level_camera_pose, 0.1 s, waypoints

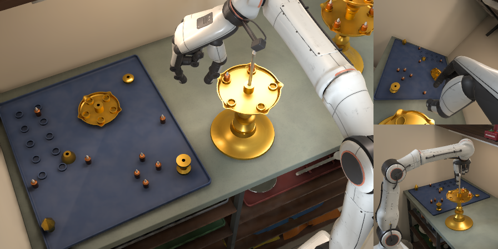R 17 946 794, -2 100 -3, -100 -2 1, 22, tips 21 37 176, 21 98 179, 9 62 104, -14 57 93, -30 56 84. Base. Camera 1182, 0 82 57, 100 1 0
R504737449498600497400498501022t500500500i500500500m500500500r500500500l500500500 B500500500

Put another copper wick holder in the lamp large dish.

R496742445498600501402497518022i500499500m500500501r500500501l500499500
